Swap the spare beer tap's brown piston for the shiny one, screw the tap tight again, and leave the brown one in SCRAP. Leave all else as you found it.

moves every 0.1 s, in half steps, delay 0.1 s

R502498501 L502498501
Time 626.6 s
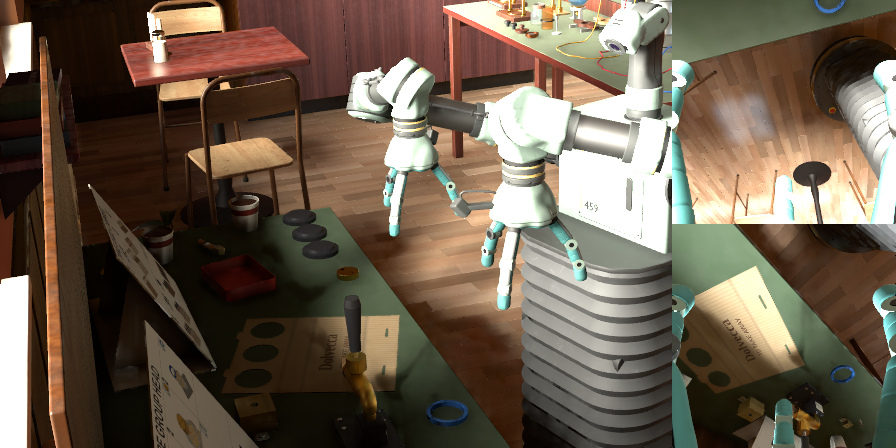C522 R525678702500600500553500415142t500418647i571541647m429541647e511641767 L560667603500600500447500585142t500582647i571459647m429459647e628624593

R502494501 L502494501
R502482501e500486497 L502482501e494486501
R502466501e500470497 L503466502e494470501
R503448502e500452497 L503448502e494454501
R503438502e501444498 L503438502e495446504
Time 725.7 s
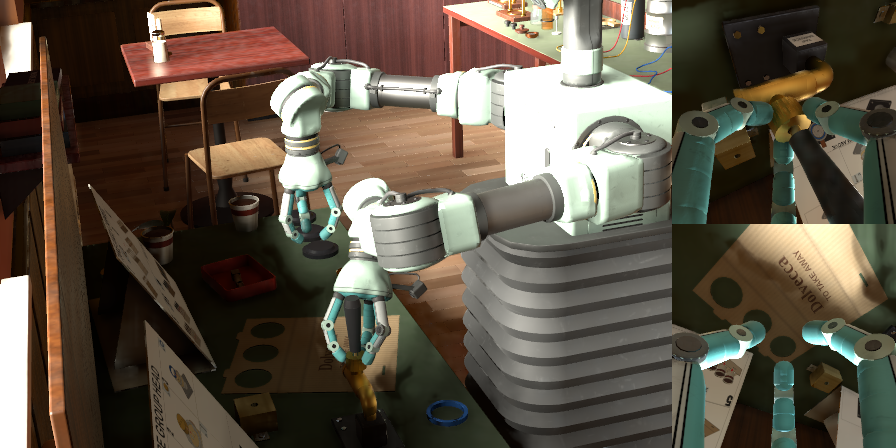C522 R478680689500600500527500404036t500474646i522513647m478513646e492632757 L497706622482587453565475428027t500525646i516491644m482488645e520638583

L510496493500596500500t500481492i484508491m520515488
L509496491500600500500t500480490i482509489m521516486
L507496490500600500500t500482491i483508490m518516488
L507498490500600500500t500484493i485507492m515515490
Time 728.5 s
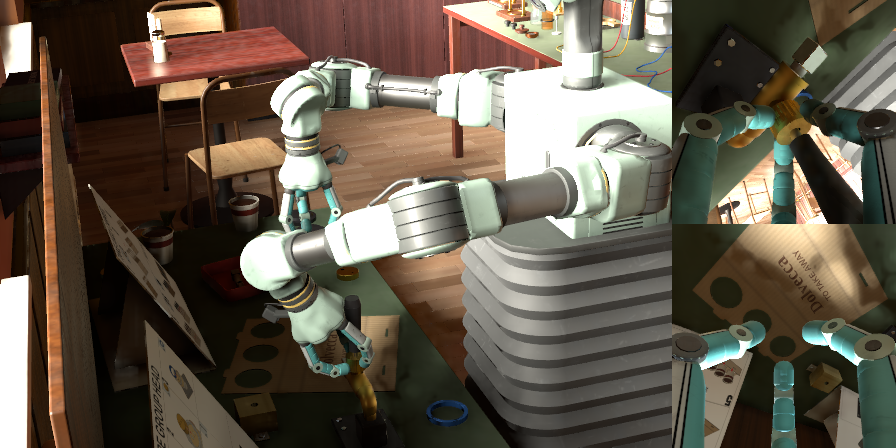C522 R478680689500600500527500404036t500474646i522513647m478513646e492631757 L495707620547587518512474596025t500523645i513491644m480488646e522628578

L501494513497602500500
L504494512500602500500
L505494511500600500500m520519486
L507494510499598502500
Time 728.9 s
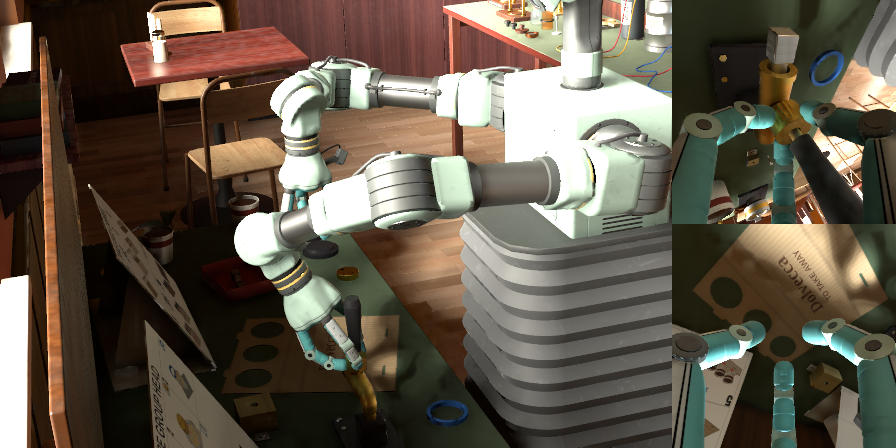C522 R478680689500600500527500404036t500474646i522513647m478513646e492631757 L495707621549587491559475576025t500523645i513491644m480488646e518624590

L507494507499580502500t499485493i490506494m517517488
L507494505499558502500t499483492i488506492m519518486
L503496502500532500500t499487495i494503497m515516491
Li494503496m515516490
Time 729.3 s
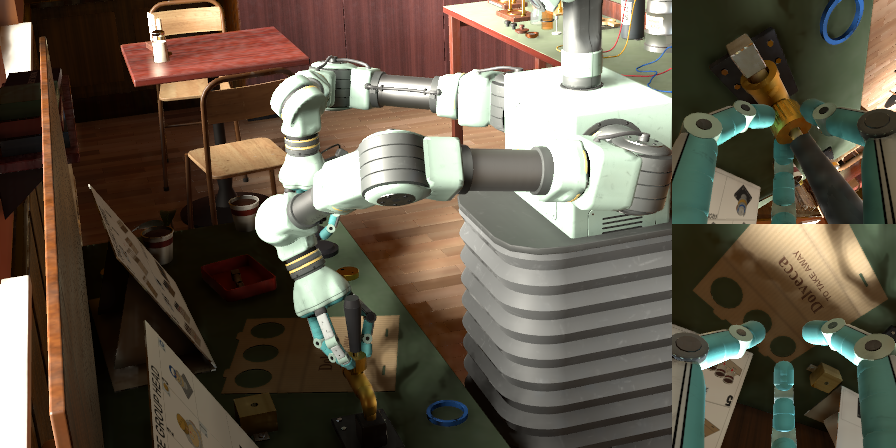C522 R478680690500600500527500404036t500474646i522513647m478513646e492631757 L495707622537587466590475535025t500524645i513491644m481489645e516619599

Lt499486494i493503496
Lt499486494i494503496
L503496500
Lt499488495m513511492
Lt500496499i498501499m504504498
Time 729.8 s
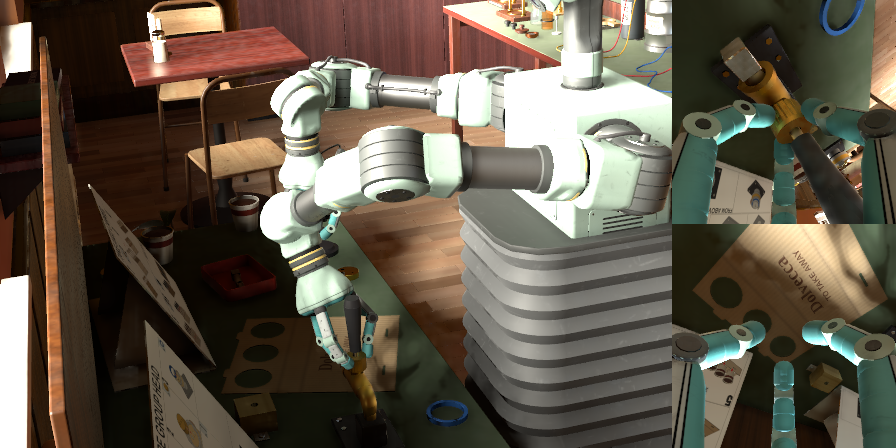C522 R478680689500600500527500404036t500474646i522513647m478513646e492631757 L495707622536586465591475532026t500524646i514491644m481489646e516619599

Lt500501500i501500500m499500500
Lt500502500i502499500m498499500
Lt500503500i503498501m497499500
Lt500504500i504498501m497499500
Lt500505500i508495501m496498500
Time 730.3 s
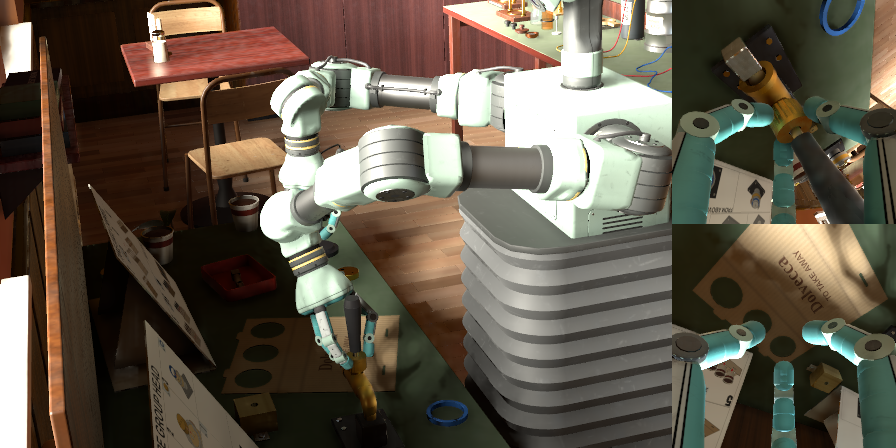C522 R478680690500600500527500404036t500474646i522513647m478513646e492631757 L495706622536587465591475532032t500527646i516490644m478487646e516619599

Lt500502500i509496501m496498500
Lt500501500i507496501
Li505498501
L504498498500496500500
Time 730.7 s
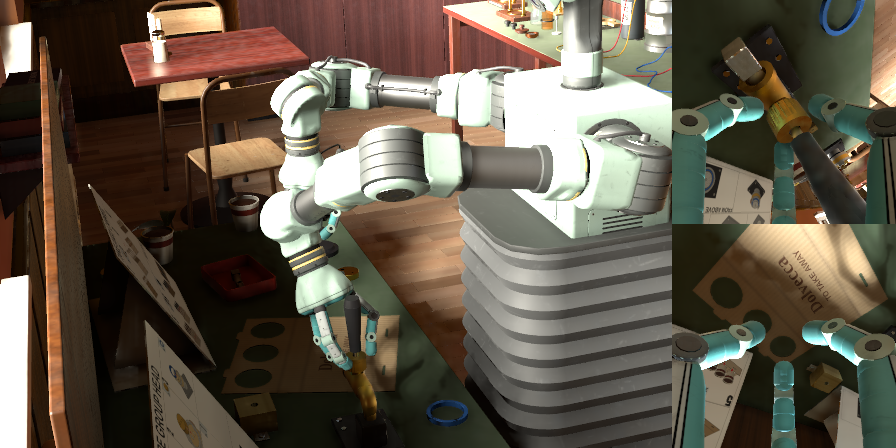C522 R478680690500600500527500404036t500474646i522513647m478513646e492631757 L495706622536587465591475532043t500531646i524486645m474485646e516619599

L502494497500478500500i502499501
L499494494500456500500m500500501
L497496490500424500500
L498502486500400500500
